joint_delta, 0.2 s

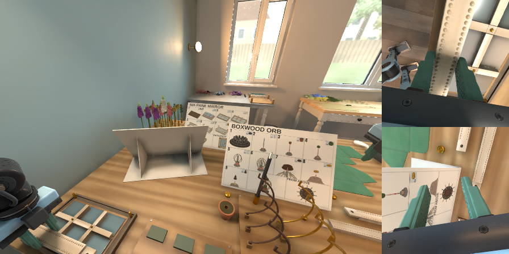R joints 135 98 -80 109 76 -106 106, 377 -618 250, 19 -31 -93, -96 14 -25, 44. L joints 116 58 -85 106 -92 91 108, 505 311 97, 0 0 -100, 87 -50 0, 29. Torso joints 351. Base. Head -14 26. Camera 222 -22 516, 87 -22 -44, -24 -97 0

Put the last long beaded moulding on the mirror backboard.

R475503483438515500506500 L500500500500500500500471 B500500500
